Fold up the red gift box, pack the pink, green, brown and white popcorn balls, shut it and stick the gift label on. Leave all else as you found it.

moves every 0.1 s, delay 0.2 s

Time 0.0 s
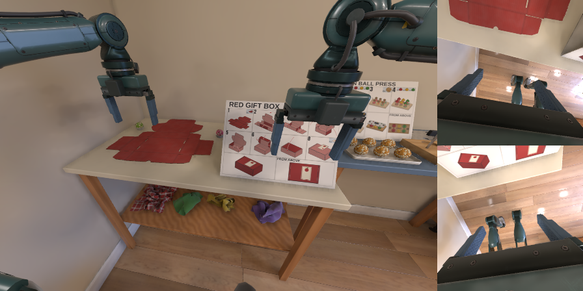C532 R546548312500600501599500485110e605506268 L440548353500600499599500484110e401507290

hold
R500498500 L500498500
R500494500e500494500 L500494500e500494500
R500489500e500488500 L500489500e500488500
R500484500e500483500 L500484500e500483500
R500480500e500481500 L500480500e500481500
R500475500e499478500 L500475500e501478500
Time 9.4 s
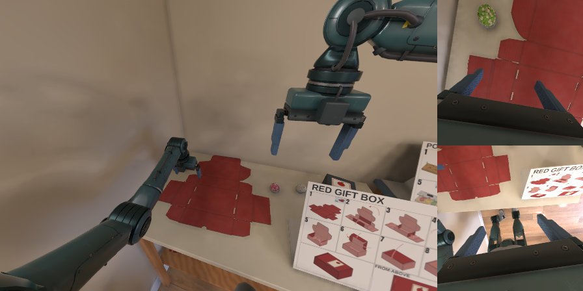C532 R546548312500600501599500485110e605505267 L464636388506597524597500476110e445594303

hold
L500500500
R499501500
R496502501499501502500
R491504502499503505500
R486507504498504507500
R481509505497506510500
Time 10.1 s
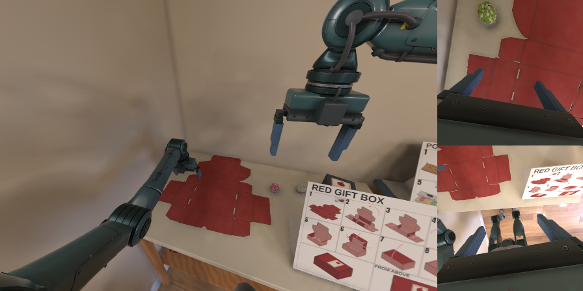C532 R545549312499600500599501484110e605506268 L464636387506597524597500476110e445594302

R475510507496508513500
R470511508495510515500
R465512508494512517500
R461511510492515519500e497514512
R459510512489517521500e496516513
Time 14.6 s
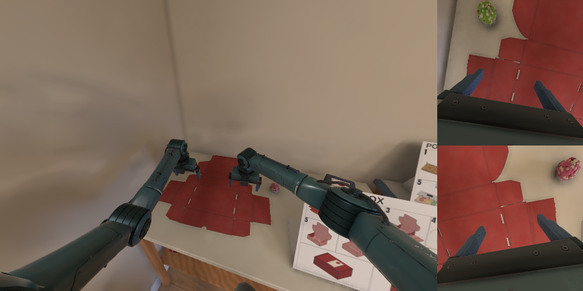C532 R532639371506597524597500476107e567574295 L464640388506597524597500476104e445595302

R500500500500500500460 L501499500501500500460
R500499500500500500460 L500500499500500500460
R500500500501500500460 L499501500500500500460
R500500500501500500460 L500500500500500500460
R500500500500500500460 L500500500500500500460
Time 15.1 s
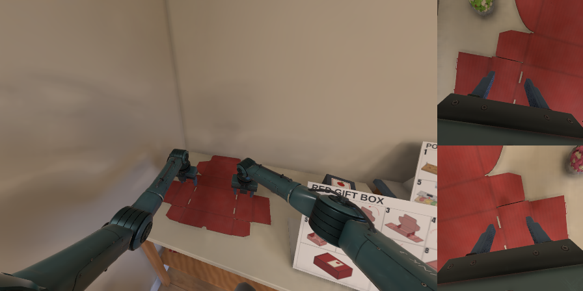C532 R532648371506597523597500476062e563578294 L464649387506597523597500476059e445596301

R500500500500500500460 L500500500500500500460
R500500500500500500465
hold
hold
hold
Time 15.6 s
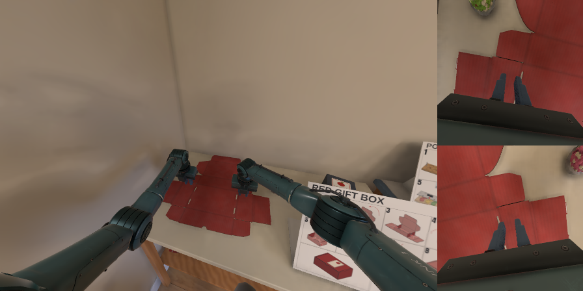C532 R532648371506597524597500476017e564578294 L464649387506597523597500476014e445596301

R500513501 L501515500
R499525501 L502529500
R499526500 L501528499
R500517500500499500500 L500517500
R501512500 L500510500
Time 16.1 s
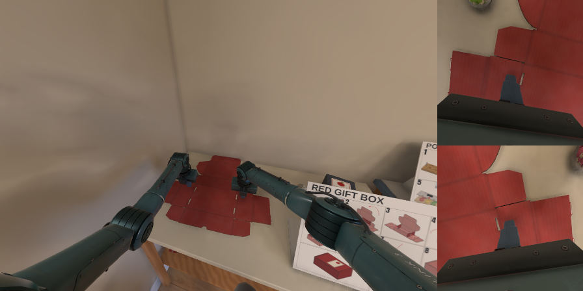C532 R532654371506597524597500476000e560580293 L465655387506597523597500476000e446596301

R500512498 L499510499
R498512490499501500500 L497510493
R494512481499503500500e522508496 L495510486499502500500
R491512469498503500500 L492511477498503500500
R488512462497503500500 L490511472497503501500
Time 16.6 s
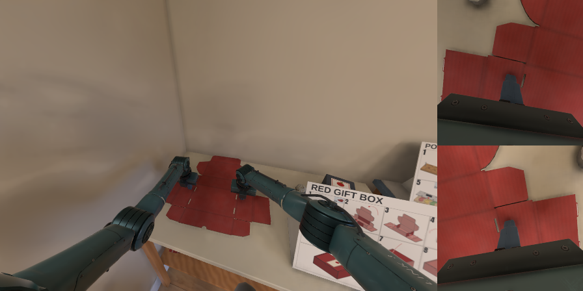C532 R531655371506597525597500477000e560581293 L465658387506597525597500476000e446597301

R487512459497504501500 L489511470497504501500
R487512458497504501500 L489511469497504501500
R487512459496504501500 L490511469497504501500
R487512460496504500500 L490511471497504501500
R489512465496503500500 L492511474496503500500
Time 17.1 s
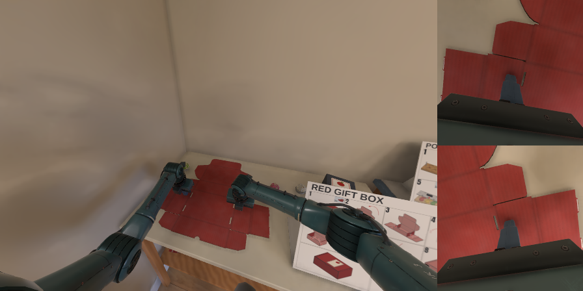C532 R526655356508596526595501470000e573584290 L460657375507596526595501470000e439608289

R491512470497502501500e505506495 L493512478496502500500
R494512480e502504497 L495512485
R498509490 L497509493
R507497504496499500500 L498497507496499501500
R517485518497498500500 L496484522497498501500
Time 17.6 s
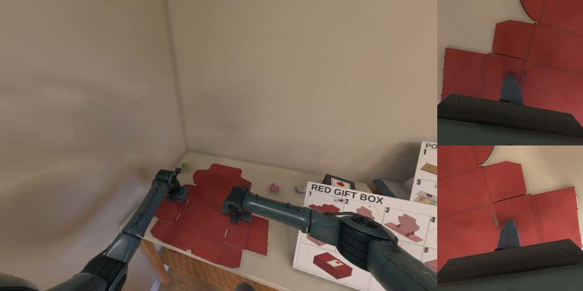C532 R521655343509596526594501465000e577587287 L457657366509596526594500466000e434614280

R532481526 L489480537
R542488524 L482486542
R546494522499500500500 L478493543
R543495521 L478495541
R527497513 L485496527
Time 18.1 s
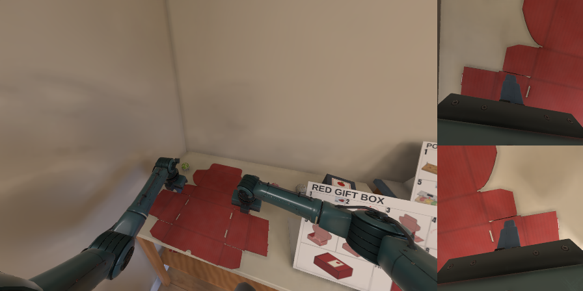C532 R533650350508597523594500467000e583582287 L453652379508597523594500467000e435604293

R510499504
R500500500
hold
hold
R500501500
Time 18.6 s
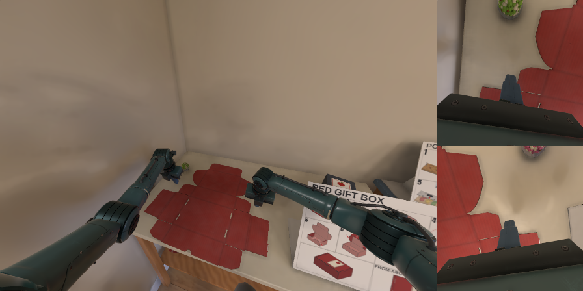C532 R546648356508597523594500467000e588581286 L447650390508597523594500467000e437593303

hold
R500502499
hold
hold
hold
R499511499 L500512499
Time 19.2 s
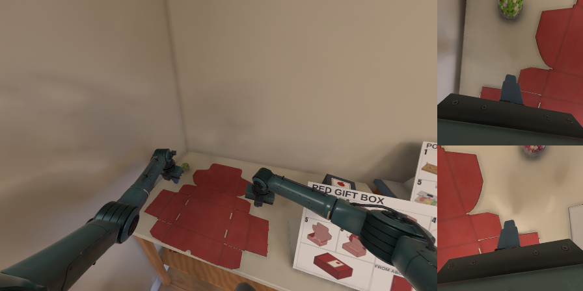C532 R546649356508597523594500467000e588581286 L447650390508597523594500467000e437593303

R498522499e493506500 L500523498
R496524499 L503524497
R494517501 L506518497
R490511502 L510511496
R485510504 L513508496
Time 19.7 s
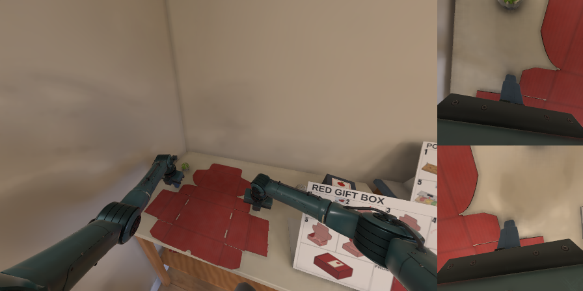C532 R545656356508597522594500467000e585583286 L447658389508597523594500467000e438593303

L512508497498500499500
R486511503 L509508498
hold
hold
R488501502501499504500 L505500499498500498500
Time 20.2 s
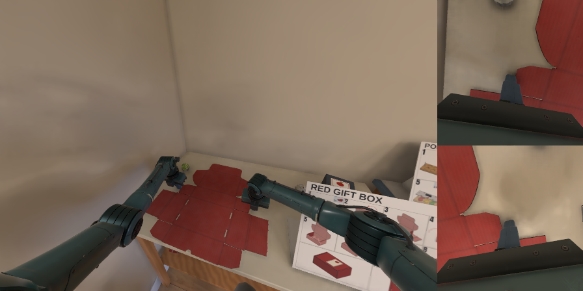C532 R543656357511597522594497466000e581583288 L450658389507597524595502468000e439595303

R487492502502499505500 L505491498498500496500
R492481503503500507500 L505480498498500494500
R489473503504500510500 L510474496498501491500
R483473505504500512500 L518474494497501489500
R481476506504500511500 L519478494496500489500
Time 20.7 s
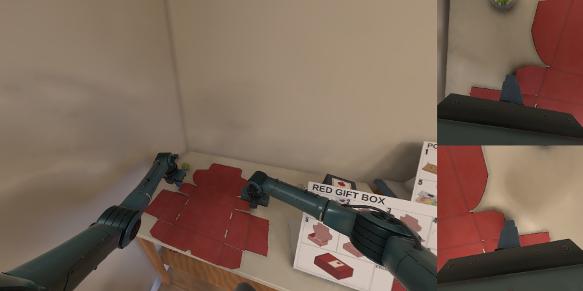C532 R540651357504597524594504467000e584583287 L451652388512597521595495468000e438595301

R492483502503499508500 L507486498497500492500
R509495497e516496494 L491497503
R519513494500500501500 L481513506
R519528494 L481527507
R512532496 L488531504
